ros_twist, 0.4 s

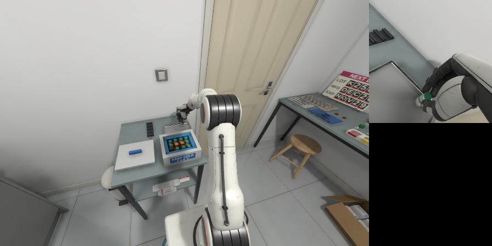R 776 -47 66, 3 2 -100, 97 25 3, 14, tips 21 49 176, 34 84 178, 9 84 178, -14 57 93, -30 56 84. Base. Camera 24 134 710, 73 -20 -65, -26 -97 0

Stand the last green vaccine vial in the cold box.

twist: {linear: {x: -0.014, y: 0.007, z: 0.111}, angular: {x: 0.00, y: -0.02, z: 0.15}}
gripper: {position: 0.000}
thumb: {thumb_x: -0.001, thumb_y: 0.001, thumb_z: 0.001}
index: {index_x: -0.001, index_y: 0.001, index_z: 0.000}
middle: {middle_x: 0.000, middle_y: -0.003, middle_z: -0.001}
ring: {ring_x: 0.000, ring_y: -0.001, ring_z: -0.007}
little: {little_x: 0.002, little_y: 0.002, little_z: -0.009}
cmd_vel: {linear: {x: 0.000, y: 0.000}, angular: {z: 0.000}}
